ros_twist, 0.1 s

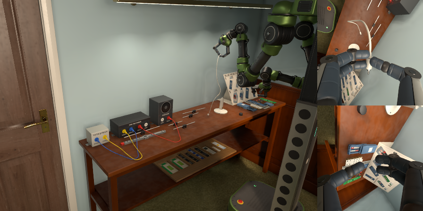R 324 -248 191, 60 -27 -76, 80 30 52, 20, tips 0 -19 130, 12 18 131, -12 18 130. L 508 84 513, 26 6 -96, 92 29 27, 1, tips 0 8 126, 12 -9 130, -12 -12 131. Base. Camera -412 1672 820, 64 -67 -37, -72 -70 2

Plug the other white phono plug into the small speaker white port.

right_twist: {linear: {x: 0.050, y: 0.051, z: -0.010}, angular: {x: 0.24, y: -0.11, z: -0.07}}
right_gripper: {position: 0.020}
right_thumb: {thumb_x: 0.000, thumb_y: 0.000, thumb_z: 0.000}
right_index: {index_x: 0.000, index_y: 0.000, index_z: 0.000}
right_middle: {middle_x: 0.000, middle_y: 0.000, middle_z: 0.000}
left_twist: {linear: {x: 0.000, y: 0.150, z: -0.131}, angular: {x: 0.09, y: 0.19, z: 0.11}}
left_gripper: {position: 0.000}
left_thumb: {thumb_x: 0.000, thumb_y: 0.000, thumb_z: 0.000}
left_index: {index_x: 0.000, index_y: 0.000, index_z: 0.000}
left_middle: {middle_x: 0.000, middle_y: 0.000, middle_z: 0.000}
cmd_vel: {linear: {x: 0.000, y: 0.000}, angular: {z: 0.00}}
